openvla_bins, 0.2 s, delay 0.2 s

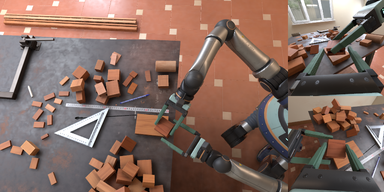R 84 126 899, -43 81 39, -82 -54 22, 63. L 106 144 905, -80 -48 36, 57 -78 25, 80. Camera 978, -10 -35 -93

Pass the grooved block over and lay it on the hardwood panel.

128 128 128 128 128 128 183 127 128 128 128 128 128 85
